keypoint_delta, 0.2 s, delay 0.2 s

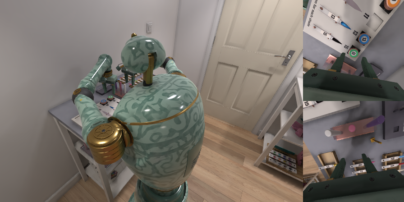R -142 545 975, 0 100 -1, -82 0 58, 50. L -261 546 843, 0 100 -1, -97 1 24, 50. Base. Camera 625, 2 59 81, 100 -3 0

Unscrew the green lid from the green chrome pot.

R500500500 L500510500504500499495500502 B500500500
